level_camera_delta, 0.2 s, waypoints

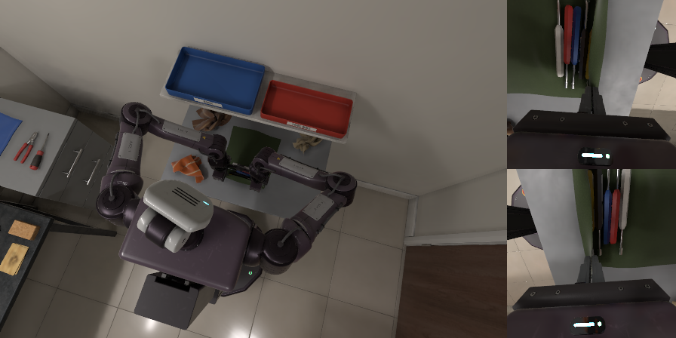R 19 1230 289, -3 100 0, 29 1 96, 2. L -133 1227 335, 2 100 -2, -29 -1 -96, 2. Base. Camera 2041, 0 96 28, 100 0 0

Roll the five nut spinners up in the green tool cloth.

R503501509500500503501 L503502511498500498501
